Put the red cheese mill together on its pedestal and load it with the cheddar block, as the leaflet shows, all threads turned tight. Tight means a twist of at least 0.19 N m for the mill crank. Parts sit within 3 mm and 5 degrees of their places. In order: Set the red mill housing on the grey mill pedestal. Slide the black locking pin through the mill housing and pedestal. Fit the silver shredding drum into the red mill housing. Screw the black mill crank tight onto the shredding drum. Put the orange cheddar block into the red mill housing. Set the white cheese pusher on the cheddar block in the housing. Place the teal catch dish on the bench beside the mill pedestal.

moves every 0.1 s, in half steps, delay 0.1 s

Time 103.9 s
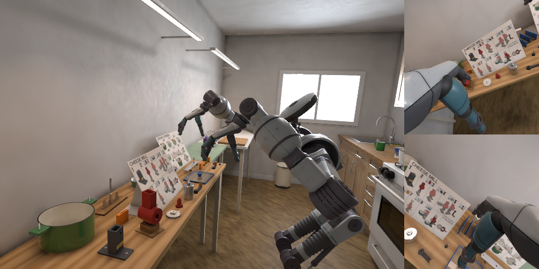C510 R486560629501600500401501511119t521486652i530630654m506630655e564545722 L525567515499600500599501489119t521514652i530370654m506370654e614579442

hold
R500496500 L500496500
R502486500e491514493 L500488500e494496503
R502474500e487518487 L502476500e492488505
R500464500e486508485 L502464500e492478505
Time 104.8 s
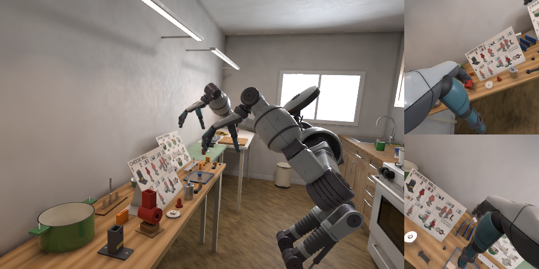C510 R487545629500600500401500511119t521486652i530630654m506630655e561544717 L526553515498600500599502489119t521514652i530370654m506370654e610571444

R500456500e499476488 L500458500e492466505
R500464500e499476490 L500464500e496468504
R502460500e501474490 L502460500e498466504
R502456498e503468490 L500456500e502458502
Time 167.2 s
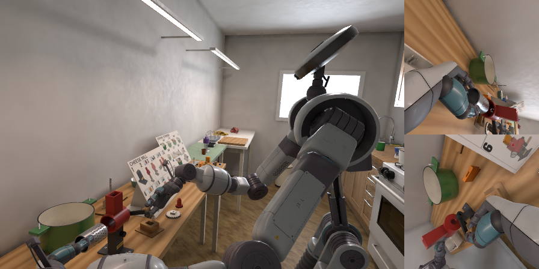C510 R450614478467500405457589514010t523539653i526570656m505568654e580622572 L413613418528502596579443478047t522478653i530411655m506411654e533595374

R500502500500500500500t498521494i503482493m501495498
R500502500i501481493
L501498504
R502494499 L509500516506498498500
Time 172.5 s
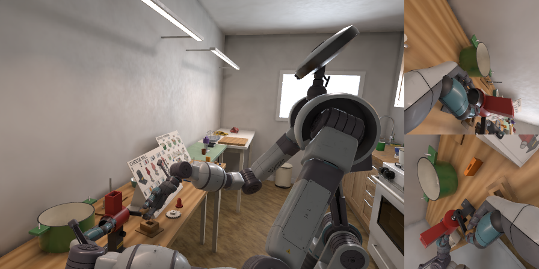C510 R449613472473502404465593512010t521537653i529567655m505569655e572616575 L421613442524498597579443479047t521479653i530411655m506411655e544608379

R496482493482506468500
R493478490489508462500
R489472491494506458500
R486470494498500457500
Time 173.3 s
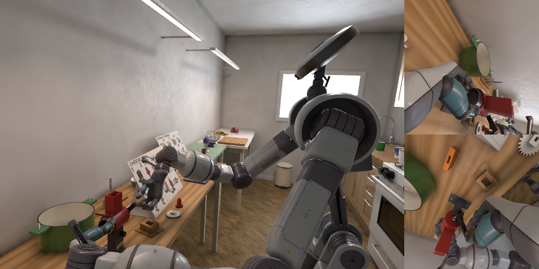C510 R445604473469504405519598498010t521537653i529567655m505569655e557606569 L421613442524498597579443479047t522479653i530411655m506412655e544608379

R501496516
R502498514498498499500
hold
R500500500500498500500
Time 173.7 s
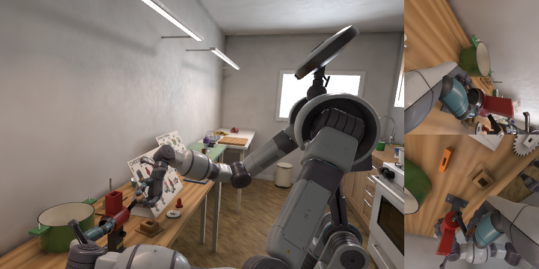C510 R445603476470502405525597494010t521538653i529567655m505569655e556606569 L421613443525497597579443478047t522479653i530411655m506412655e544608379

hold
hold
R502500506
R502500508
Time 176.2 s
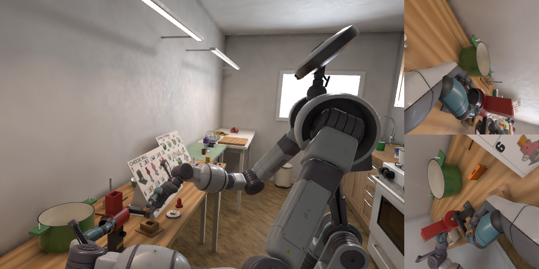C510 R450614477478500402451586511010t521538653i529567655m506569655e576618577 L421613443525497597579443478047t522479653i530411655m506412655e544608379

R496502485498506501500
R497502484
R497500490
R498502494
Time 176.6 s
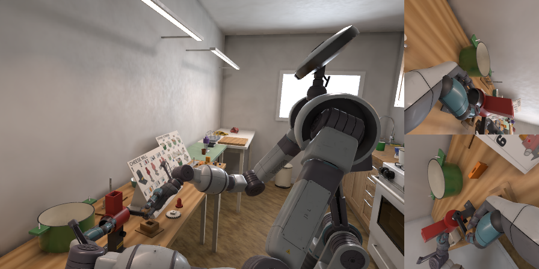C510 R450614475476500403451586512010t521538653i529567655m506569655e576619575 L421613443525497597579443478047t522479653i530411655m506412655e544608379

R498500494
R498500494
Lt503468493i499521494m500510497
R499500498
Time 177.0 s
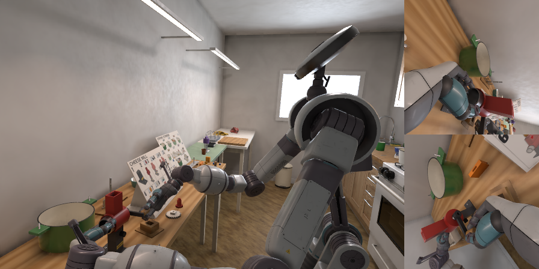C510 R449615474476499403451586512010t521538653i529567655m506569655e576619574 L421613443525497597579443478047t522479653i530411655m506412655e544608379

Rt502531489i500482493m501488493
hold
hold
R499500496
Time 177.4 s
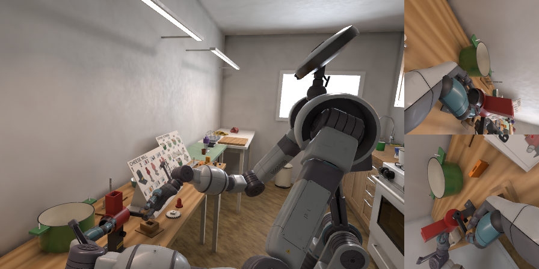C510 R449615474475500403451586512010t521538653i529567655m506569654e576619574 L421613443525497597579443478047t522479653i530411655m506412654e544608379

R498500494
R498500492
R495500491
R493496492501498496500
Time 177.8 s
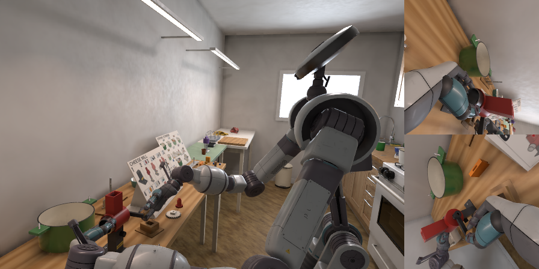C510 R449615473475500403451586512010t521537653i529567655m506569654e575619573 L421613443525497597579443478047t522479653i530411655m506412654e544608379

R491492492502494491500
R490488495496492485500
R493488496488492479500
R494486493481500472500
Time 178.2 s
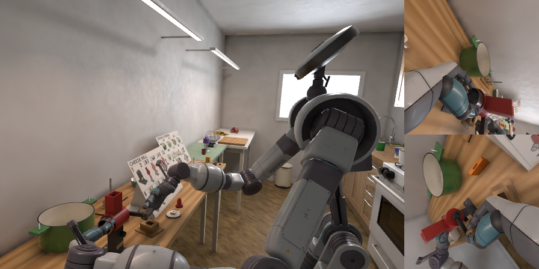C510 R448613473479500402458590509010t520537653i529566655m506569654e572617573 L421613442525497597579443478047t523479653i530411655m506412654e544608379

R495482489480506468500
R494476487487510462500
R490470488494510458500i500485494e457472489
R485470492498502457500 Lt500468493
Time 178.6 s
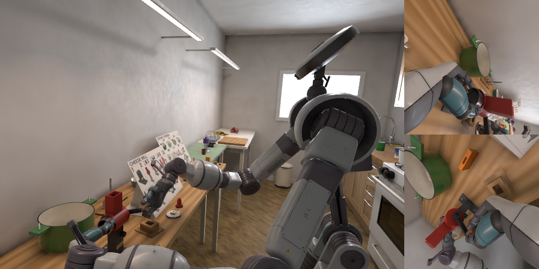C510 R447608472472496404486599500010t520537654i529566655m506569654e566614571 L421613442525497597579443478047t524479653i530410655m505412654e544608379

R480474497496494457500
R482480501489494462500
R485486504484498467500 L503500510
R493494510490500480500
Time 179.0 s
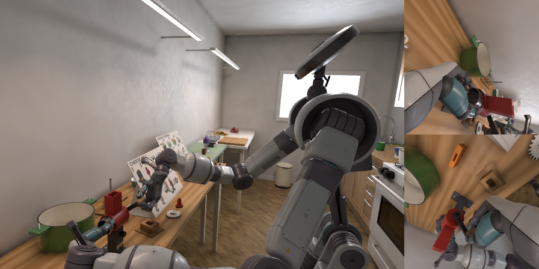C510 R445604473474497403515599493010t520537654i530566655m506569654e558607568 L421613442525497597579442478047t523479653i530411654m505412654e544608379

R499496517496500493500
R502498514
Lt500468493m501509498
R501498504500500500500
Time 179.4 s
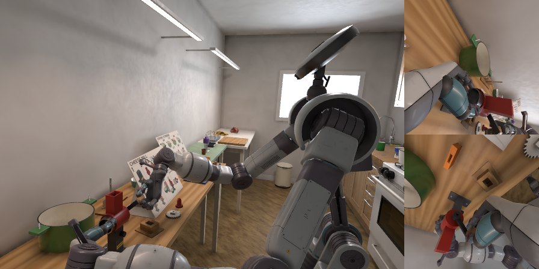C510 R445603475474496403518598491010t521538654i530567655m506569654e557607569 L421613443525497597579443478047t523480653i530411654m506413654e544608379

hold
Rt502524492i499487495m500491496
R499498502t501508498i500496499m500497499
R498498501t500499500i500501500m501500500
Rm501501500 Lt499467493
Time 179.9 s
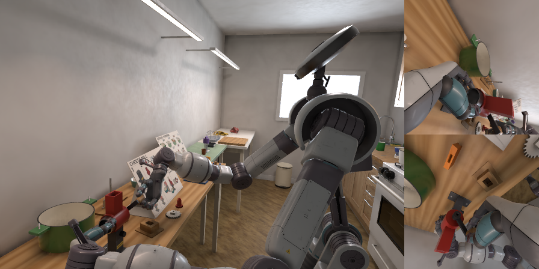C510 R444603475474497403518598492012t521537654i530567656m505570655e557607568 L421613443525497597579442479047t522479653i530411654m506412654e544608379

R500500500i500501500
Rt500500499m500501500
R501500502t500498499i500503499m500502499
R504500515t500495500i499509499m500508499
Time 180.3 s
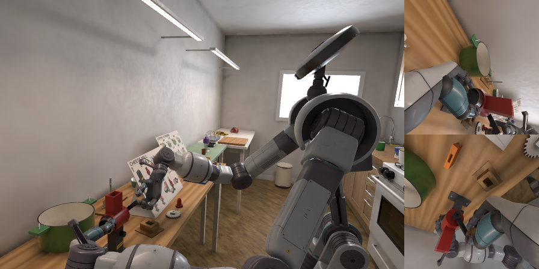C510 R444603475474497404518598492015t521535653i530569656m506572655e557607568 L421613443525497597579442478047t521479653i530411654m506412654e544608379

R509500531t500493500i499516499m500512499
R511500545504498505500t500496500
R512500547510496512500t500499500i500506500m500504500
R511502536517490524500t500502500
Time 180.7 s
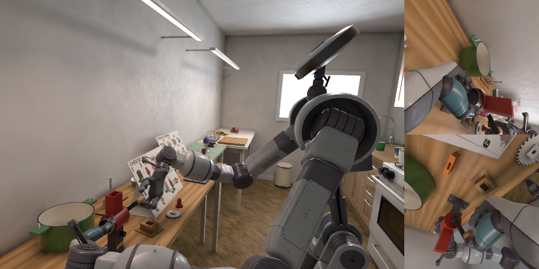C510 R446603482475498403516599494034t521529653i529584654m506584654e559607572 L421613443525497597579443478047t521479653i530412654m506412654e544608379

R509504522527486534500t500503500
R506506513530484539500
R509508508533484542500
R510512507533484542500
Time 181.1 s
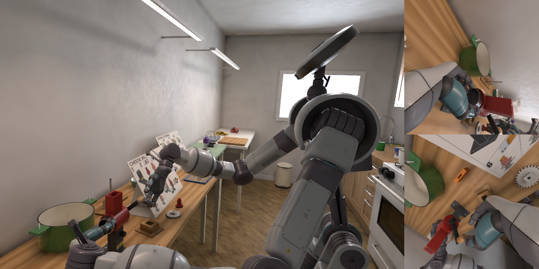C510 R449605486484512402490599513031t521532653i529584654m506584654e561605580 L421613443525497597579443478047t521479653i530412654m506412654e544608379

R510512505533484540500
R509514504531484541500e508490533
R509512502531484541500
R511512501531484541500 Lt502467492i499520495
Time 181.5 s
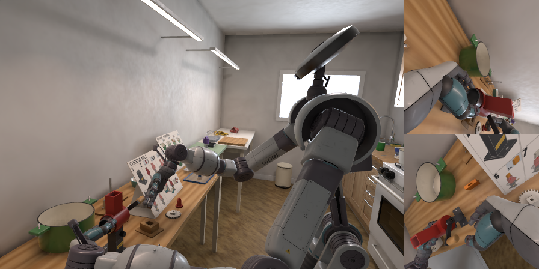C510 R451609488489533406454582534031t521532653i529584654m506583654e563602588 L421613443525497597579443478047t521480653i530412654m506412654e544608379

R510512499531484543500
R512516499533484542500
R512514497531486541500
R510512493531486541500
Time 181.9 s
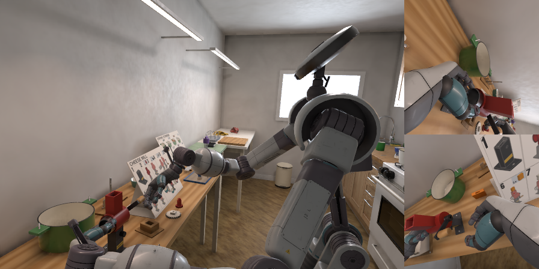C510 R454613488487552415428553544031t521532653i529584654m506583654e566602593 L421613443525497597579443478047t521479653i530411654m506412654e544608379

R509512487530484539500e510498514
R504508486527486534500e505496511
R500504487520490527500e504498505
R500502492511494516500
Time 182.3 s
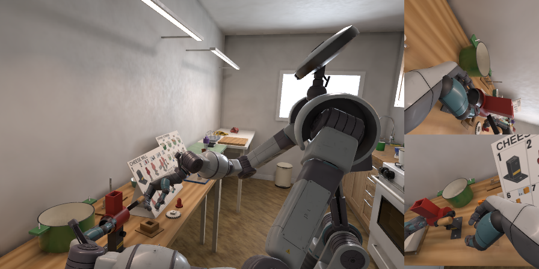C510 R455615486480564426413524543031t521532653i529584654m506583654e567602594 L421613443525497597579443478047t521479653i530411654m506412654e544608379

R499500496504498507500
hold
hold
hold
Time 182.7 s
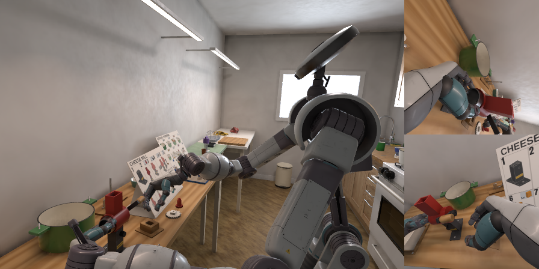C510 R454615485479565427412520543031t521532653i529584654m506584654e568602594 L421613443525497597579443478047t521479653i530411654m506412654e544608379

Rt501501500m500500501 Lt503467493
Rt518507500i501514502m500506503
Rt549530490i503544498m499532506
Rt561552472i506569483m499571496
Rt543568453i507572466m500585477
Rt502569446m501568466
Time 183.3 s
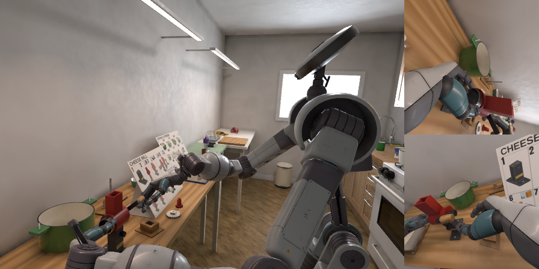C510 R454615485479565427412520543050t581571637i534642646m505639658e568602594 L421613443525497597579443478047t522479653i530411654m506412654e544608379

Rt490543465
Rt487519484i500504496m501508493
Rt497500501i496492509m500488510
Rt496484511i489455530m499442528
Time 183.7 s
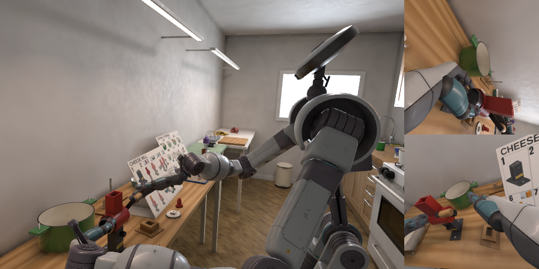C510 R454615485479564427412520543034t577626592i537674623m506686630e568602594 L421613443525497597579443478047t522479653i530411654m506412654e544608379

Rt487466517i489415534m500390504
Rt472452510i493409519m502389456
Rt460447498i499432500m503434443
Rt471464493i501467495
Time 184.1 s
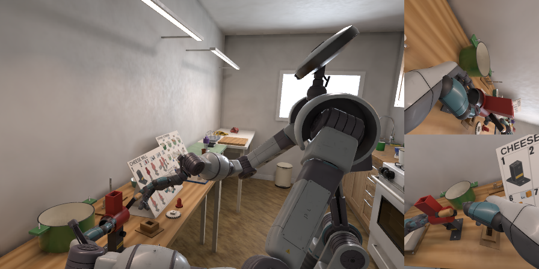C510 R454615485479564427412520543000t561594609i524595659m506573635e568602594 L421613443525497597579443478047t522479653i530411654m506412654e544608379

Rt483479496i501488497m501497489
Rt492496495m501499493
R499498496498500501500t497498497i501495498m500500494 Lt501469493i499519495
R494484479495500506500i501497499 Lt501472494i499517496m501508498
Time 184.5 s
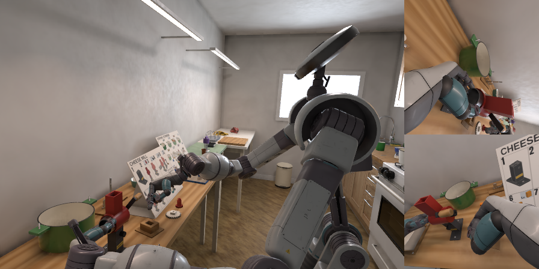C510 R454615485479564426412520543000t532555603i525563655m509554595e568602594 L421613443525497597579443478047t522479653i530411654m506412654e544608379

R490470459491502513500t498500498i500498499 Lt501475495i499516496m501507498
R485468448492504515500t499500498i500498500 Lt501476496i499515497
R480474452495504512500e483514457 Lt501477496i499514497m501506498
R475468470494506514500i500499500e489508470 Lt500478496i500513497
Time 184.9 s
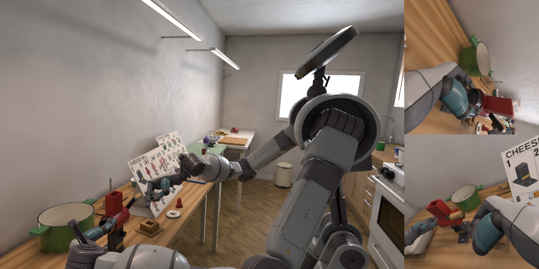C510 R452610478474559424411516543000t530555600i526559653m508554593e567605588 L421613443525497597579443478048t522480653i529411654m506412654e544608379

R471456492492508521500i500501500 Lm500505499
R453448511490514530500i500499500 Lt500479496
R433446520492522536500i500499500
R414468525497528532500i500501500e498530436 Lt500480497
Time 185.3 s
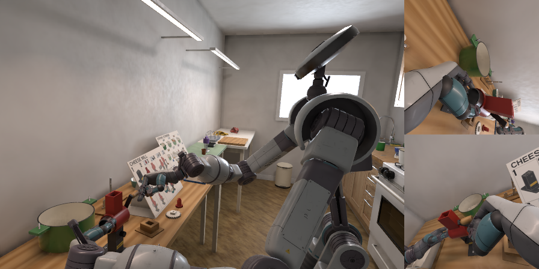C510 R444601475461551423412505548000t530554600i526559653m508554593e566608582 L421613443525497597579443478048t522480653i530411654m506412654e544608379

R402500527503532524500e487524427 Li499513498
R403534526507530510500e480514425
R416562520512526497500i500502501e475504430
R439584513516520483500e472494446
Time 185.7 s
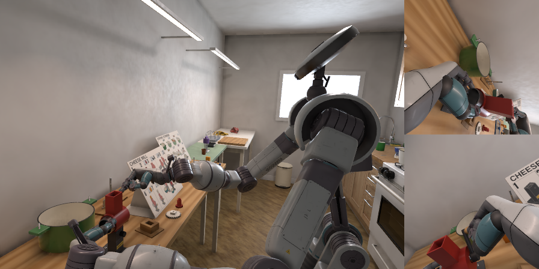C510 R424599480439544434424491564000t530554600i526559653m508554593e563612569 L421613443525497597579442478048t522480653i530411655m506412654e544608379

R465600508517514472500i500501500e472488462
R496602499516504462500e476484482
R524596491512496457500e482484497
R554582484508486456500e493490512
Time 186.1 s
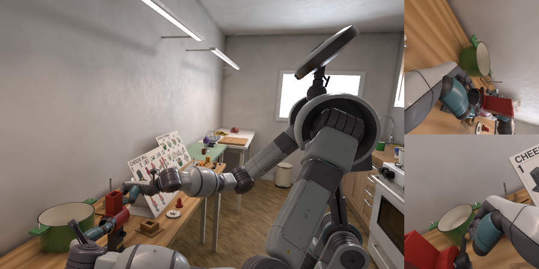C510 R416619482443561445428496570000t530554600i526559654m508554593e557610561 L421613443525497597579443478048t522480653i530411655m506412654e544608379

R575560480504480457500i499502501e500496523
R591528476498474465500e512500534
R598498473492472473500e520504540
R593464475486474487500i499500500e528508546
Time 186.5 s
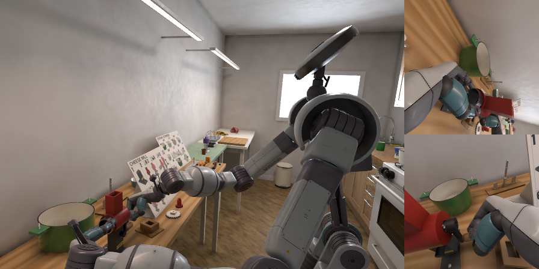C510 R435633477474575440421518558000t530554600i526560654m508554593e560609567 L421613443525497597579443478048t522480653i530411655m506412654e544608379

R584438480481478499500i500499500e534512546
R561416488479484512500e538514543
R536398496478490525500e537514533
R505398503479500535500e534518517
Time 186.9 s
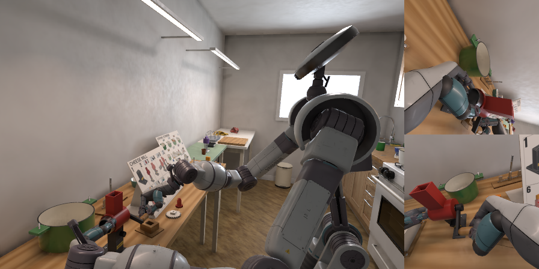C510 R450618473480566428413522544000t530555600i525564655m508554593e567612575 L421613443525497597579443478048t522480653i530411655m506412654e544608379

R478400511479510542500i500497499e529520498
R451414516483518542500i501492498
R426432519489524541500i501491497
R409466524497528534500i501494498e496522428
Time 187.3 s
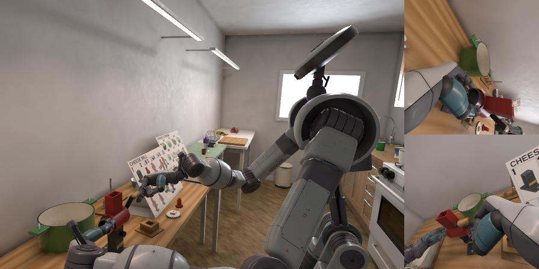C510 R442599475457549424413503550000t530555600i526561654m508554593e570617570 L421613442525497597579443478048t522480653i530411655m506412655e544608379

R400502527503530524500e488516422 L501502502500500500500
R403534526507530510500e480506423
R416560520512528499500i500501500e475498430
R439582513516520485500e472490448
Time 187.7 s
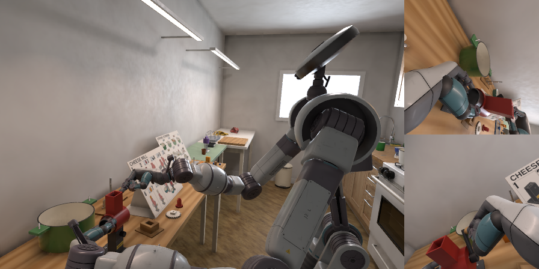C510 R424600480439544434424491564000t530554600i526558653m508554593e567618559 L421613443525497597579442478048t522480653i530411655m506412654e544608379

R464596506517512472500e471486465
R498600499516504462500i500502501e477486484
R526598490512496457500e483488499
R554578484508486456500i500501500e493492512
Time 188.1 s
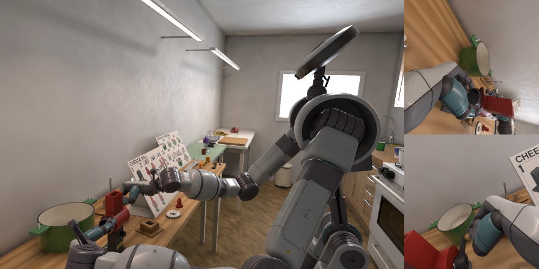C510 R418623482447565446428499569000t530554600i526559654m508554593e561615552 L421613443525497597579442478048t522480653i530411655m506412654e544608379

R575556478502480458500e502498522
R590526474496474466500e515506531
R598498473491472476500i499501500e525512536
R593462477486474489500e533514540
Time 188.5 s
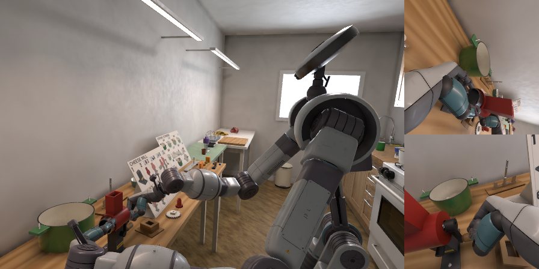C510 R433633477471575441422517560000t530554600i526559653m508554593e563615556 L421613443525497597579442478048t522480653i530411655m506412654e544608379

R580436481482478501500i499502501e536516539
R559414489479484514500e537516535
R534400496478492525500i499500500e526504547
R503396503477502536500i500498499e513496546
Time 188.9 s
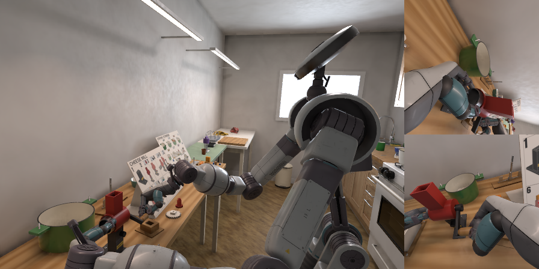C510 R450621473481568429414523545000t530554600i525563655m508554593e571619564 L421613443525497597579443478048t522480653i530411655m506412654e544608379

R474398512479510542500i500497499e512502519
R448414515485516542500i501494498
R426432519491524540500i501494498 Lt498480497i499513497m501505499
R407468525497530534500
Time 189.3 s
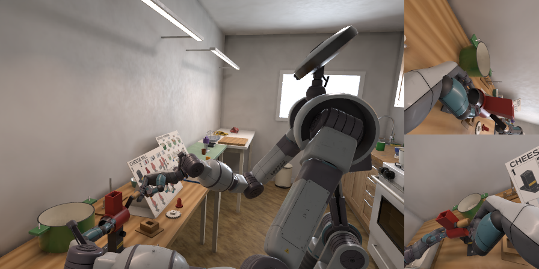C510 R442599475457549424414502550000t530554600i526560654m508554593e573620564 L421613443525497597579443478048t522480653i530411655m506412655e544608379

R400502527503530524500i499500500e487510420
R405536525507530510500i500501500e479500427
R417562522512526497500
R441584513514520483500e471486456
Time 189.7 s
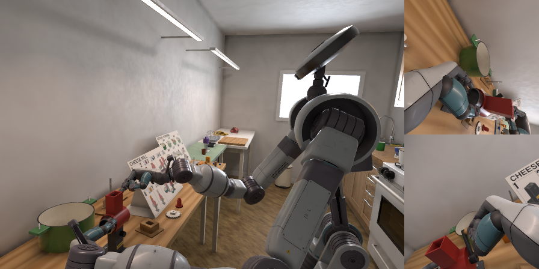C510 R424600480439544434424491564000t530554600i526559653m508554593e570621553 L421613443525497597579442478048t521480653i529411655m506412655e544608379

R466594506517512472500i500502501e460472497
R499598498516502462500e463470517
R527594494512494457500i500501500e478480517
R556578484508486456500e492492517
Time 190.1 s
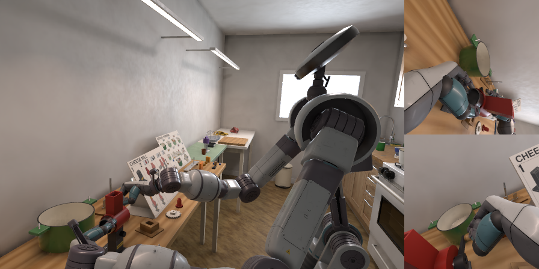C510 R418623482447565445428499569000t530554600i526560654m508554593e562615551 L421613443525497597579442478048t521480653i529411655m506412655e544608379

R574556476503480460500e502500520
R579522477497478470500i499501500e512504526
R570500482494480479500e516506525
R540492488495486489500i499502501
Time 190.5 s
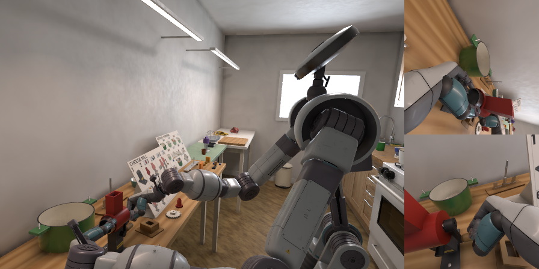C510 R432633478470575442422516561000t530554600i526559653m508554593e564616554 L421613443525497597579442478048t521480653i529411655m506412655e544608379

R515496496
Ri500501500
Ri500499500 Lt501480497i500512497
hold
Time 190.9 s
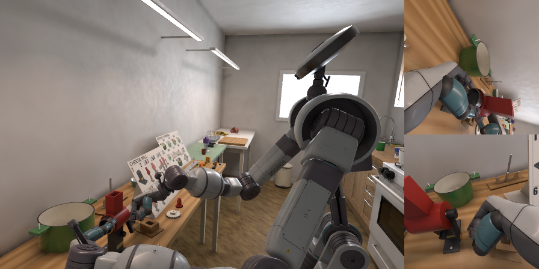C510 R438632476477575438420521556000t530555600i526561654m508554593e565617556 L421613443525497597579443478048t521480653i529411655m506412655e544608379

Ri500498500
R510496497499498498500
R527488492495492497500
R541478490491490498500
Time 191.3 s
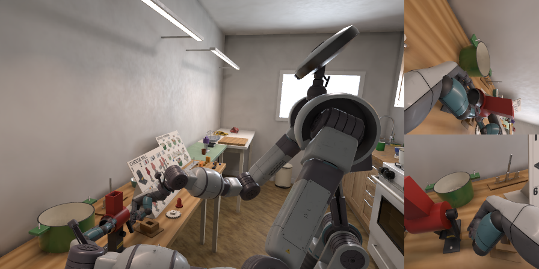C510 R438632476478575438419522555000t530555600i526561654m508554593e565617557 L421613443525497597579443478048t521480653i530411655m506412655e544608379

R543468492490490501500
R537460491489490505500
R531458493490492507500i500498499e517506524
R526456495488494510500e513500532
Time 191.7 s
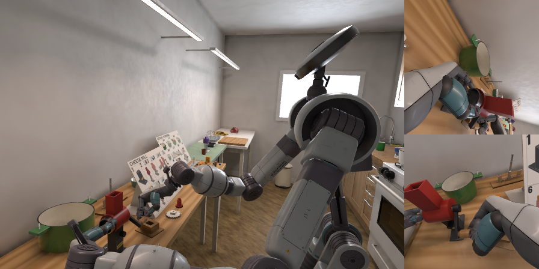C510 R448624473482570431415524547000t530554600i526561654m508554593e571619561 L421613443525497597579443478048t522480653i530411655m506412655e544608379

R520450496487496514500e507492544
R515446500488498516500e506492542
R509442502489500518500e509500524
R501440504490502522500e512506507
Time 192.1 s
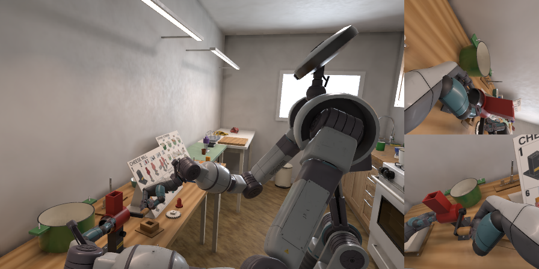C510 R450616473478563426412520544000t530554600i525563655m508554593e571618567 L421614443525497597578442477048t525480653i530411655m506413654e544608379

R493438504490506524500i501493498e514508498 Lt494480496m500503499
R486440508490508524500i501492498
R478444509490510524500i502490497 Lt490481497m501505499
R478470509495508518500i501496498
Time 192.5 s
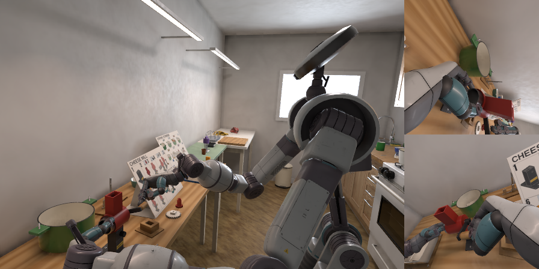C510 R447604474466554423412510546000t530555600i526561654m508554593e573619568 L421613443525497597578442478048t525479653i530411654m506411655e544608379

R484490503i500501500
hold
Ri499502501
hold
